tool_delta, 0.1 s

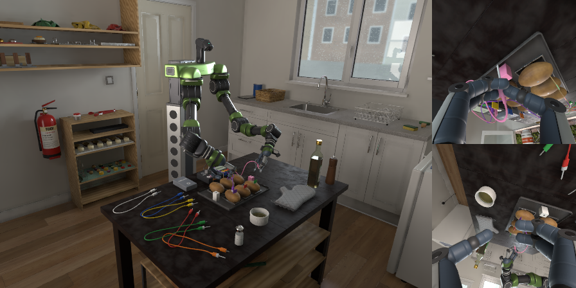R 57 556 1185, 43 85 29, -84 26 48, 34, tips 0 -26 129, 12 25 131, -12 25 131. L 277 682 1593, -36 93 -8, -4 -10 -99, 0, tips 0 7 128, 12 -1 127, -12 -13 131. Base. Camera 1549, 1 32 95, 100 -2 0

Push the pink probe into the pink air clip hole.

R500500500500500500499t500501500i500501500m500501500 L474509506494481494500t500495498i500502499m500514491 B500500500
